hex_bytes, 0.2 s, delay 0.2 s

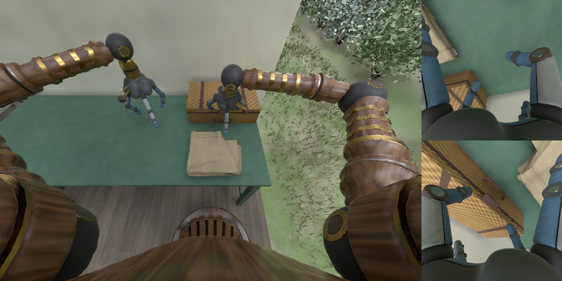R 80 551 583, 1 91 41, -100 0 2, 119, tips 0 -70 179, 143 0 160, 0 69 179, -143 0 160. L -312 509 539, 1 100 0, -89 1 -46, 90, tips 0 55 179, 146 0 158, 0 -55 179, -146 0 157. Base. Head 0 56. Camera 1544, 0 83 55, 100 0 0

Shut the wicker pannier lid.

8216527087E58AB8066308008008008008008008008008008008008008008008008008008008AB800800800800800800800800800800800800800800800800800
